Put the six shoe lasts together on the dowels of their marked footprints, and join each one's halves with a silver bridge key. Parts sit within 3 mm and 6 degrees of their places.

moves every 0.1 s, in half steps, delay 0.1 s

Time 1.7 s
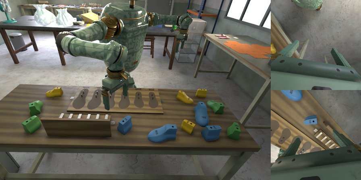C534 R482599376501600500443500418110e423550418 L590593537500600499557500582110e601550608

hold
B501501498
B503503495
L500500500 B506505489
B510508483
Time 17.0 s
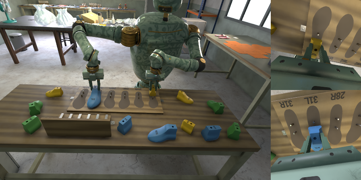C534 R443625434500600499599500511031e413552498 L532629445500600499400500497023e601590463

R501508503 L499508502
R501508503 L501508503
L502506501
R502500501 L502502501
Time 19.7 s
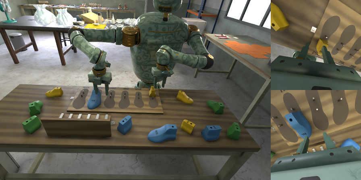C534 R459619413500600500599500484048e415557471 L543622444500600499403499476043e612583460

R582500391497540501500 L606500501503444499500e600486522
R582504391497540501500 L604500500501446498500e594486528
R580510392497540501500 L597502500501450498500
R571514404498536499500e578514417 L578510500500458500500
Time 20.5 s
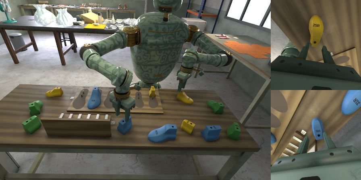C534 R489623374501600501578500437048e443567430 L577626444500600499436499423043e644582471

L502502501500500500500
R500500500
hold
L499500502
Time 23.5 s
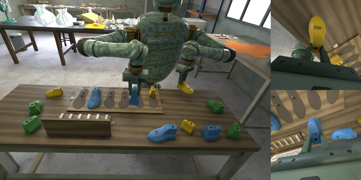C534 R503601399500600498600500499029e440558433 L577614451500600499418499443025e646575470

R560488614503416499500 L497444516501518498500
R549496591502432501500 L497458508
R532498560502456501500 L499476502
R518498534503476499500 L500486500
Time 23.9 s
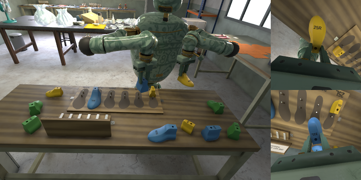C534 R515599420500600498586500551029e443556430 L576603453501600499412500452025e645565469

R506498515503490499500
R502498505
R501498503
hold
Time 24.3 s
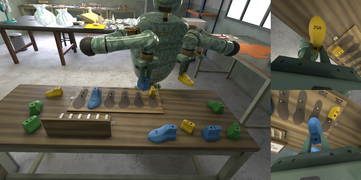C534 R516599423501600500582499557029e445556429 L576603453501600499412500452025e645564468

hold
hold
B500500497
B501498488
B503496474
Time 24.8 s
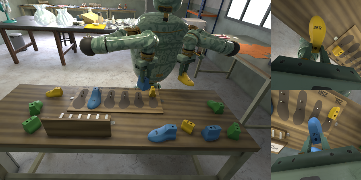C534 R516599423501600500583500556029e444556429 L576603453500600499412500452025e645564468

B504494459
B505492447
B506490437
B507489430
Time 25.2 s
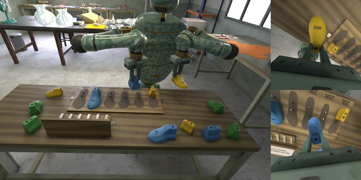C534 R499599424501600500589500545029e432556437 L563603446500600499407500464025e635564455

B507488425
B507488422
B507488422
B506488426
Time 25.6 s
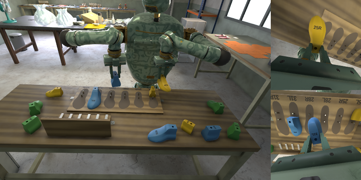C534 R471599431501600499597499525029e409556458 L538603439500600499401500485025e612564432

B506489432
B505491440
B505493451
B504494463
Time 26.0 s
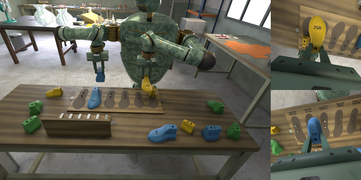C534 R449599442501600499600499506029e392556481 L516603437500600499400500504025e586564416

B502496477
hold
hold
hold
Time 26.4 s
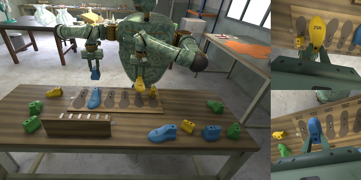C534 R442599446501600499600499500029e387556491 L509603437500600499400500509025e575564411

hold
hold
hold
hold
R499502502500498500500 L500502500
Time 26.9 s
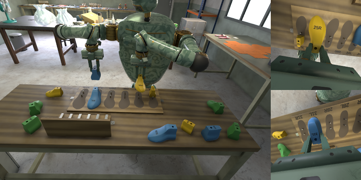C534 R443599446501600499600499501029e387556491 L509603437500600499400500509025e575564411

R499508502 L500508500
R499524502500498500500 L499526502
R500542500 L501542503
R500560500 L501560503
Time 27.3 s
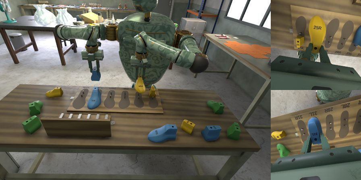C534 R442601446501600499600499502029e387557491 L509605437500600499400500509025e575566411

R501568503 L502568501
R501564503 L502564501499500502500e508568513
R501552503 L501552503
R501532503 L501534503
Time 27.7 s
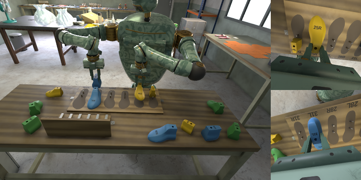C534 R442615446501600499600500502029e386563492 L509619437500600499400500509025e576578413

R500516500 L500516500
R500504500 L500504500
hold
hold
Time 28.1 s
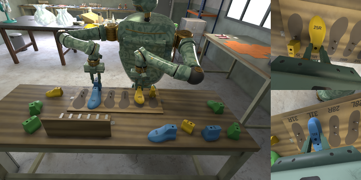C534 R442620446501600499600500502029e386566492 L509624437499600499400499509025e577583414

hold
R500498500 L500500500
R499502496 L500504500500502500500
R500504494 L500508500
R500504494 L500508500
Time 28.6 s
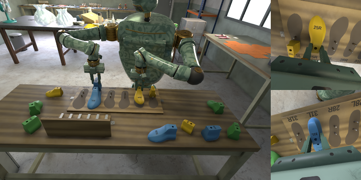C534 R442621445501600499600500502029e387566492 L509624437499600499401499510025e577584414

R499504496 L501508503
R501506498 L501508503
R500508500 L500508500
R502510501 L500508500
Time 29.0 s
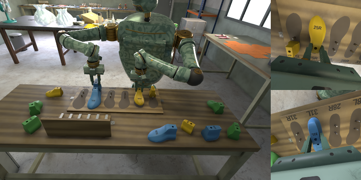C534 R442622444500600499600500502029e387567491 L509627437499600499401499510025e577586415

R502510501 L499508502
R501510503 L501508503
R499510502 L502508501
R499510502 L502508501
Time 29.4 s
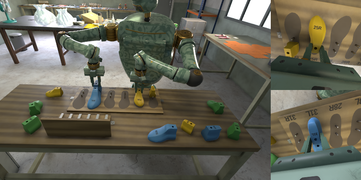C534 R442625444501600499600500502029e387568491 L509629437499600499401499510025e577587416

R500510500 L500508500
R502510501 L499508502
R502506501 L499506502
hold
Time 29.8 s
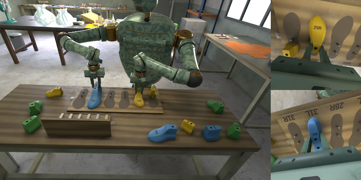C534 R442627444500600499600500502029e387569491 L509631437499600499401499510025e578589416

hold
hold
hold
R502500501
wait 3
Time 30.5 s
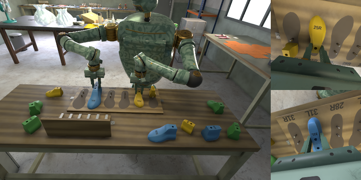C534 R442627444500600499600500502029e387569491 L509631437499600499401499510025e578589416

R500502500500498500517 L502500501500500500515
hold
L500500500
hold
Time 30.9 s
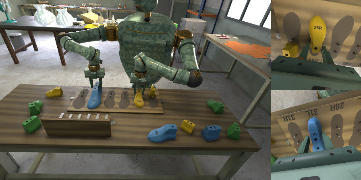C534 R442628444500600499600500503046e387569491 L509631437499600499401500510040e578589416

R501494503 L499494502
R501490503 L501488503
R500478500 L502474501
R499464497 L503460497500498500500
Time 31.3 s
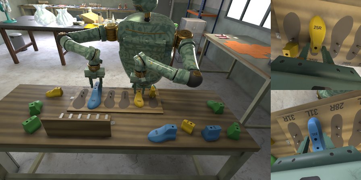C534 R442627444500600499600500503046e387569491 L509630437499600499401499510040e578589416

R492460487 L513458486500494500500e512468489
R485468471 L529472472500486500500
R473480450500502500484 L553488451500478500503
R460490427 L574496428500468500500
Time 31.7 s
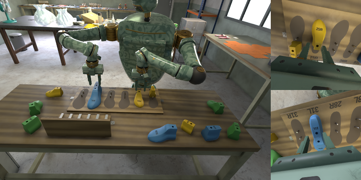C534 R441620441500600499600500503046e387566490 L512623434499600499400499505040e581583414

R449496408 L590498413500462500500
R444500398 L598500407501458498500e603496525
R441500395 L601500404501456498500e595498531
R439500394 L599500405500456500500
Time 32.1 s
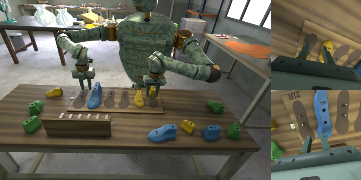C534 R431619423501600500600499502030e390564483 L529622417499600500402499480043e601581417

R439500394 L599498403498456499500
R440504392499502502500 L599500403499458497500
R444514398 L599500405499458497500
R449530408 L599500405498458499500
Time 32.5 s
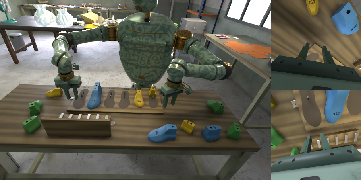C534 R419619401501600500600499501030e398563471 L550622397500600500413500451043e617579424

R459544429 L591502415498460499500
R471550450 L576510429498468499500
R483544471 L551518450498478499500
R492528487 L529522472498486499500
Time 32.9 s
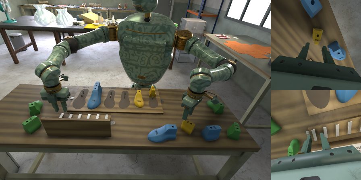C534 R410627386501600500600499501030e410566458 L569623379500600500430500429043e623578427

R497514497 L512516489
L503508499
hold
L498498499500500500500
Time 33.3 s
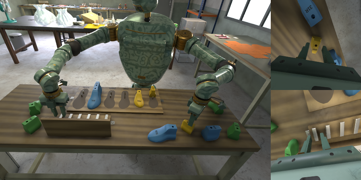C534 R409631384501600500600499501030e412569456 L573627375500600499435499424043e623579428

hold
L499498502
R500504500 L499508502
R500512500 L499520502500502500500
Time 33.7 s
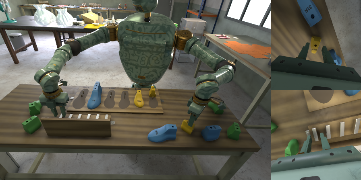C534 R409631384500600500600500501030e412569456 L573627375500600499435499424043e623579428

R501518503 L500530500
R501520503 L500530500
R499514502 L499522502
R500508500 L499510502
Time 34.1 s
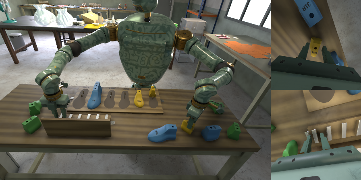C534 R409635384500600500600500501030e413571456 L573632375500600500434500425043e622582428

R500502500498502499470 L499504502500500500460
L500500500500500500460
R499498502500500500500 L500498500500500500465
hold
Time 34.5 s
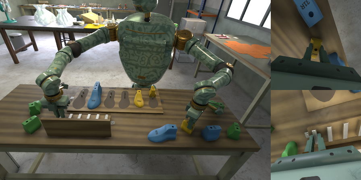C534 R409636384501600499600499500013e413571456 L572634375500600499434500425023e622583429

R502496501 L501494503
R502494501 L501488503
R499484502 L495470507
R499470502 L487446514500504500500
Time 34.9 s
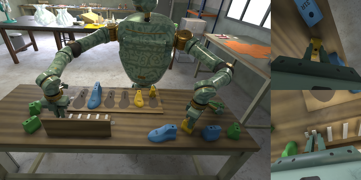C534 R409636384500600499600500500013e413571456 L573633375500600499434500425023e622582429

R501454503 L471424534500512500500
R502438505 L450416559500520500500
R506430513 L429428583500528500500
R514428526 L412450601502534501500
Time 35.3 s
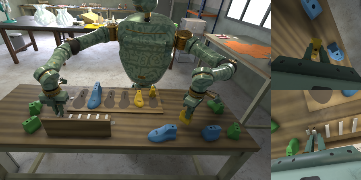C534 R409627385500600499600500500013e411566457 L567619382500600499429499430023e623576427

R525438545 L405472609502538501500
R537450564 L402488612502538501500e449502470
R546468580 L404496613502538501500
R554484589 L404500613502538501500
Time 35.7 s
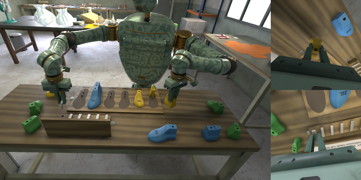C534 R414614393500600499600500501013e402560465 L548612403500600498413499450023e617572422

R558494594 L402500612502538501500
R560498597 L402500612502538501500
R559500599 L404498611502536501500e379500471
R559500599 L408498608502536501500e374502479
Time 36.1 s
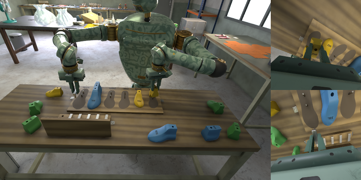C534 R426612411500600498600500501013e393560477 L528613425500600499403500475023e598572414

R557500592 L421502593502532501500e384506492
R555500587 L439512572499524502500
R548502576 L461528546501514503500
R537506559 L481546523502506501500
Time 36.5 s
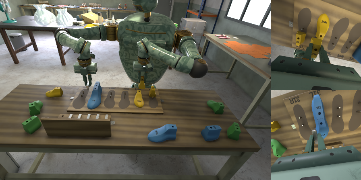C534 R437612430500600499600500501013e389561485 L512614444500600499400500497023e575573412

R525510538 L495550507
R514512522 L499536502
R507508511 L499518502
R502504505 L499506502
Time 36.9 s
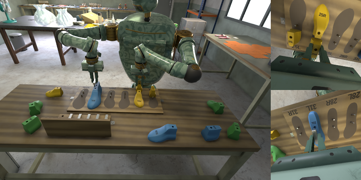C534 R442614439500600499600500501013e388563487 L509623447500600500400500499023e573581414

hold
hold
hold
R500500500 L501500498
R500504500 L501502496
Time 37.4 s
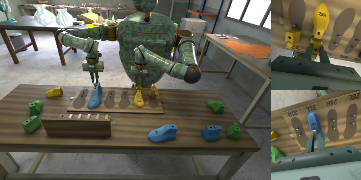C534 R443615440500600499600500501013e388563487 L509624447500600500400500499023e573582414

R500508500 L501504492
R500510500 L501504492500498500500
R500510500 L500506494
R500508500 L501508498
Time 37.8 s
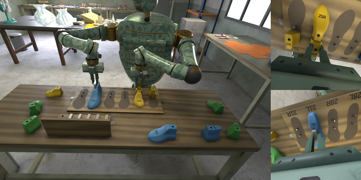C534 R442617439500600499600500500013e388564487 L509625445500600500400500499023e574583414

R500508500 L500510500
R501508503 L500510500
R501510503 L500510500e502518505
R499510502 L502510501
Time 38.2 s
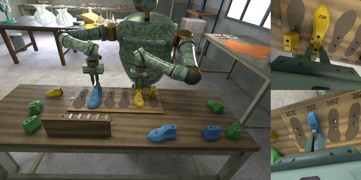C534 R443619439500600499600500500013e388565487 L509627445500600500400500498023e574584415

R500508500 L501510503
R500508500 L501510503
R502508501 L499510502
R502510501 L500510500
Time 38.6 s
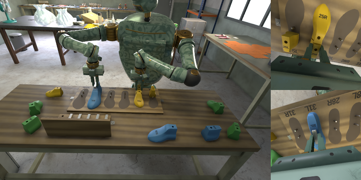C534 R442621439500600499600500501013e388566487 L509629445500600500400500498023e575587416

L500508500
R499502502
R499500502
hold
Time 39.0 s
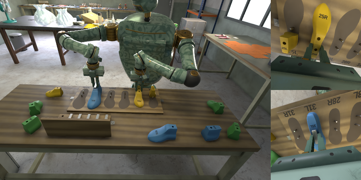C534 R442622439500600499600500500013e388566487 L509631445500600499400500498023e575589416

hold
R500500500500500500514 L501500503500500500517
hold
hold
L500500500
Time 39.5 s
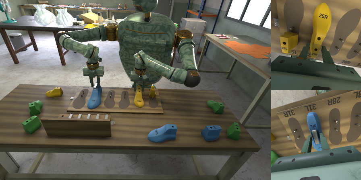C534 R442622439500600499600500500027e388566487 L509631445500600499400500498040e575589416

R501498503 L500494500
R501496503 L500486500
R500488500 L502472501
R501478498 L505458498500496500500
R505472491 L519458488500486500500
